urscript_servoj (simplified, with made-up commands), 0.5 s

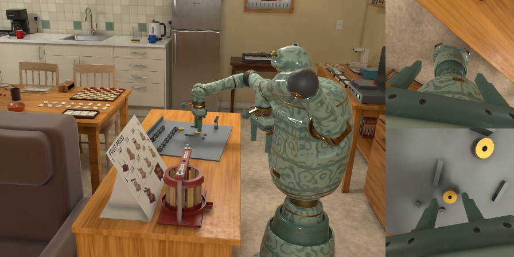R joints 97 106 -101 97 -117 89 -34, 306 -623 46, 1 0 -100, -2 -100 0, 48. L joints 147 24 -105 136 147 -79 121, 287 72 226, 0 0 -100, 0 -100 0, 110. Torso joints 251. Base. Camera 1010 1388 832, -30 -89 -35, -95 31 2
right: servoj([1.7001, 1.8521, -1.7562, 1.6941, -2.0395, 1.5511, -0.5944])
right: rq_move(143)
left: servoj([2.5630, 0.4211, -1.8329, 2.3736, 2.5674, -1.3735, 2.1147])
left: rq_move(0)
set_torso([0.251])
set_base([0.000, 0.000, 0.0000])

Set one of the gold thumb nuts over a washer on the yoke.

right: servoj([1.6888, 1.8298, -1.8227, 1.6701, -2.0013, 1.4508, -0.5583])
